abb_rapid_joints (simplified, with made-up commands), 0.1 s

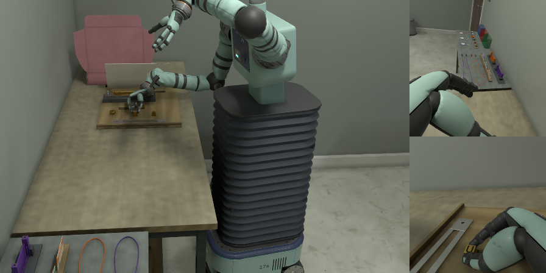R joints 11 15 2 101 70 -62 41, 508 -172 33, 13 80 -59, 99 -16 0, 2, tips 12 28 104, 14 49 105, 6 37 55. L joints 122 76 -78 123 129 -137 -132, 485 234 458, 76 -17 -63, -2 -97 24, 81, tips 13 10 103, 18 -89 104, 3 -89 105. Torso joints 239. Base. Camera 718 1663 860, -24 -85 -46, -96 26 2
T_ROB_R: MoveAbsJ [11.1,15.3,2.1,100.7,70.3,-62.4,40.9], v10, fine, tool0;
T_ROB_R: g_MoveTo 2.4;
T_ROB_R: Set_thumb [12.3,27.8,104.2];
T_ROB_R: Set_index [13.5,48.6,105.4];
T_ROB_R: Set_middle [5.6,37.0,55.4];
T_ROB_L: MoveAbsJ [122.4,76.4,-77.8,123.1,128.9,-137.3,-131.6], v10, fine, tool0;
T_ROB_L: g_MoveTo 80.6;
T_ROB_L: Set_thumb [12.7,10.3,103.3];
T_ROB_L: Set_index [17.8,-89.0,104.3];
T_ROB_L: Set_middle [3.4,-89.5,105.3];
Set_torso [239.5];
Set_base [0.0,0.0,0.0];

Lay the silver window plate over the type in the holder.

T_ROB_R: MoveAbsJ [11.1,15.3,2.0,100.4,70.4,-62.2,40.5], v20, fine, tool0;
T_ROB_R: g_MoveTo 0.0;
T_ROB_R: Set_thumb [13.5,37.7,100.6];
T_ROB_R: Set_index [15.1,38.9,102.1];
T_ROB_R: Set_middle [5.5,37.0,54.5];
